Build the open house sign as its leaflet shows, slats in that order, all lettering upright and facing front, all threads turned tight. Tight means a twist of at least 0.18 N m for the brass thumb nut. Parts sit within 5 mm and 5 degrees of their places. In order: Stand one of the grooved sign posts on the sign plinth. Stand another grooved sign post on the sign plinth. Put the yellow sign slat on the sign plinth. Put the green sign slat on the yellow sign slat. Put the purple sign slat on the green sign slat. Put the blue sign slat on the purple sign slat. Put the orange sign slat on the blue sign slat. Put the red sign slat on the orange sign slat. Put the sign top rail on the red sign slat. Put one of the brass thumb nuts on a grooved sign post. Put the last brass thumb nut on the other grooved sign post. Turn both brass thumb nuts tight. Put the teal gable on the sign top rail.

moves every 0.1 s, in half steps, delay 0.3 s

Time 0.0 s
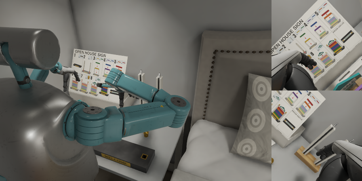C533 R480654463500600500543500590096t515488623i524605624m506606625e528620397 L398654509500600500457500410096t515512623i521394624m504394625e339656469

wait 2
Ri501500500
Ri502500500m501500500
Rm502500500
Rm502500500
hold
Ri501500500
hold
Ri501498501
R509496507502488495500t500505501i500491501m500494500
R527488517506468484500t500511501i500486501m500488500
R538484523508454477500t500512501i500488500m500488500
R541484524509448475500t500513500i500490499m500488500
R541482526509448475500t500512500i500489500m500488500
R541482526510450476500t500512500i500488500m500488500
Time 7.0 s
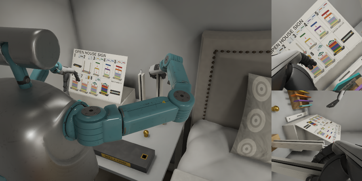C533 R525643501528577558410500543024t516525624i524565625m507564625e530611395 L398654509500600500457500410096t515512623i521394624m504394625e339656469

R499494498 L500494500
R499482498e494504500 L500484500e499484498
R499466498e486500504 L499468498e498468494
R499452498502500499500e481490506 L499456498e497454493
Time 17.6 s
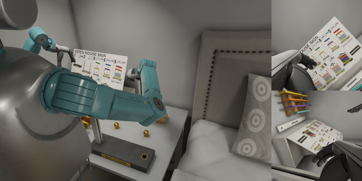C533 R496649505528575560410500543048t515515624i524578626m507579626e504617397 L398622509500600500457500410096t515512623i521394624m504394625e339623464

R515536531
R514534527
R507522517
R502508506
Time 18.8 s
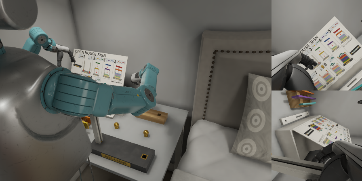C533 R500660513528575560410500543036t515521624i524572626m507573626e497614407 L398622509500600500457500410096t515512623i521394624m504394625e339623464

Rt500504500i500494500m500494500
Rt499500500i500499500m500493500
Rt500511497i499495498m500495497
Rt502523493i498490496m499491495
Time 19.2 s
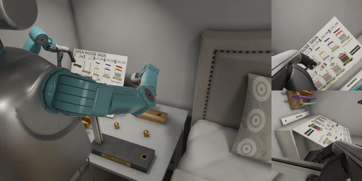C533 R500660513528575560410500543027t515524625i524566626m507566626e497614407 L398622509500600500457500410096t515512623i521394624m504394625e339623464

Rt503532489i498486495m499488493
R500496500t503529490
R500482500m499487494
R500464500
R500456500
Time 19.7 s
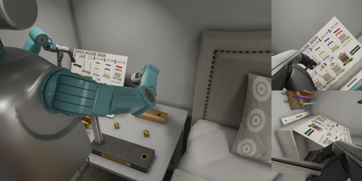C533 R500660513528575559410500543024t515526624i524565625m506565625e497614407 L398622510500600500457500410096t515512623i521394624m504394625e339623464

R500452500
R500444500
R500440500
R500460500
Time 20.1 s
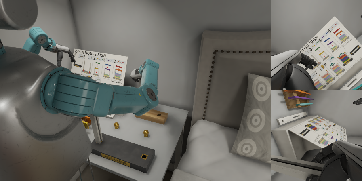C533 R500653513529575560410500543024t515526624i524565625m506565625e499613407 L398622509500600500457500410096t515512623i521394624m504394625e339623464

hold
R500498500
hold
hold
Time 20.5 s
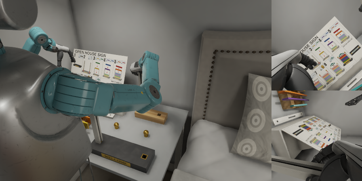C533 R500644513529575559410500543024t515526624i524565625m506565625e502610406 L398622509500600500457500410096t515512623i521394624m504394625e339623464

B496499495
B486495481
R498498496 B472491463
B462488451
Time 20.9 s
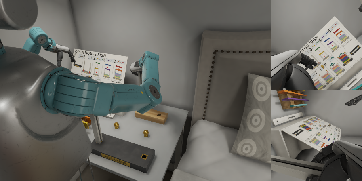C533 R500643513528575559410500543024t515526624i524565625m506565625e502610406 L398622509500600500457500410096t515512623i521394624m504394625e339623464

B460487448
B466489456
B478493471
hold
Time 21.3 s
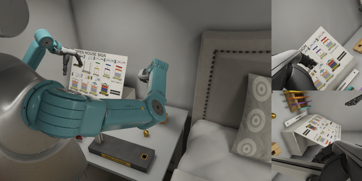C533 R515643481536575555416500555024t516526624i524565625m506565625e503610376 L414622492500600500445500417096t515512623i521394624m504394625e350623456

hold
hold
hold
hold
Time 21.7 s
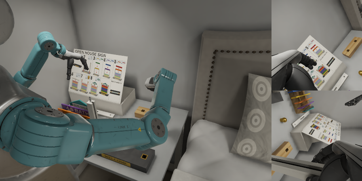C533 R520643469539575553419500559024t516526624i524565625m506565625e502610364 L419622485500600500441500420096t515512623i521394624m504394625e353623453

hold
hold
hold
hold
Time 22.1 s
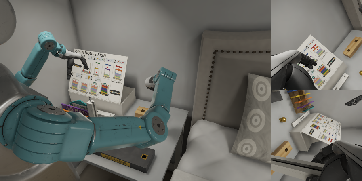C533 R520643470539575553419500559024t516526624i524565625m506565625e502610365 L419622486500600500441500419096t515512623i521394624m504394625e353623453

R486498471498524501500
R472500444498546501500
R462498431500556500500e492558430
R461496434501560502500
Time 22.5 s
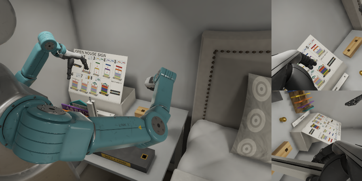C533 R519643468542576550423501564024t516526624i524565625m506565625e503612362 L419622486500600500441500419096t515512623i521394624m504394625e353623453

R462496436501562502500
R464496435500562500500
R466496434500562500500
R467496433500562500500
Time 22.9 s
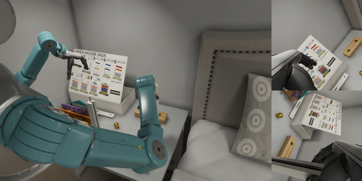C533 R512643453559576528456501590024t516526624i524565625m506565625e499624350 L419622486500600500441500419096t515512623i521394624m504394625e353622453

R466498436498560501500
R466498436498560501500t502529490i497485495m500487495
R466500434496562502500
R466502436496560502500
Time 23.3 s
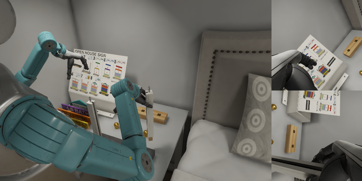C533 R506643440565576505493500600024t516526624i524565625m506565625e491630349 L419622486500600500441500419096t515512623i521394624m504394625e353622453

R476522454498544501500
R485542474497526499500
R493536488497512499500
R498516494498504501500
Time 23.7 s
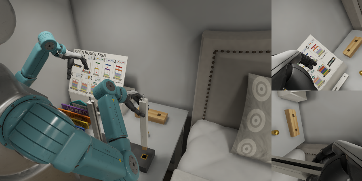C533 R499643426560577478535500594024t515526624i523565625m507565625e480636351 L419622486500600500441500419096t515512623i521394624m504394625e353622453

hold
hold
hold
R499506503499500498500
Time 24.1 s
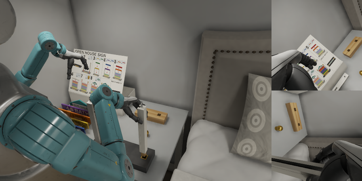C533 R498649423558576472542501591024t515526624i523565625m507565625e476638350 L419622486500600500441500419096t515512623i521394624m504394625e353622453

R499514503
R499516503
R500514500
R500514500
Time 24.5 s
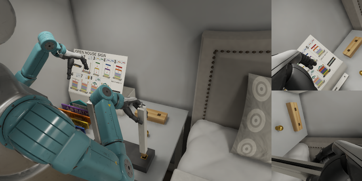C533 R498650423559576472542501591024t515526624i523565625m507565625e476638349 L419622486500600500441500419096t515512623i521394624m504394625e353622453

R500512500
R500508500
hold
hold
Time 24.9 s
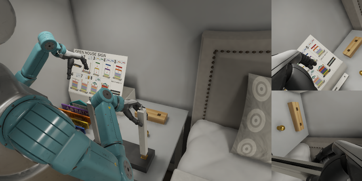C533 R498653423559576472542501591024t515526624i523565625m507565625e476638348 L419622486500600500441500419096t515512623i521394624m504394625e353622453

hold
R500516500
R500532500
R499534498
R499524498t502522493i499489497m499490496
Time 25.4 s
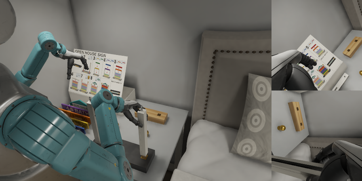C533 R498654423559576472542501591024t515526624i523565625m507565625e475639348 L419622486500600500441500419096t515512623i521394624m504394625e353622453

R500512500t500508498i500496499m500497499
Rt500499500i500501500m500501500
Rt500499500m500501500
Rt500498500i499502500m500502500
